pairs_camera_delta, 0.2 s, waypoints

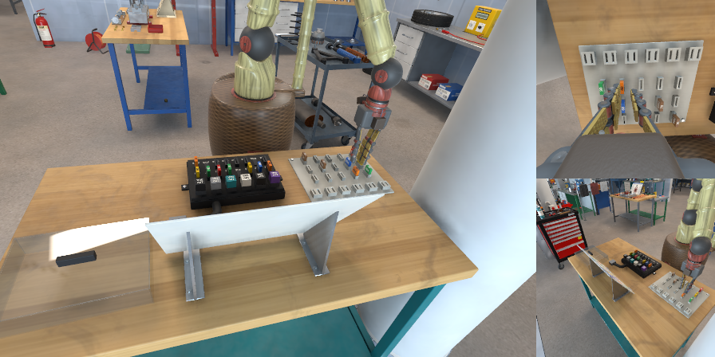R 301 -72 987, -10 79 61, -96 9 -27, 20. Camera 606, 9 -78 -61

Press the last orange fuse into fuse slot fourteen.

position x=+7 y=+15 z=+11 rotation rx=+0.0 ry=+0.4 rz=-0.5
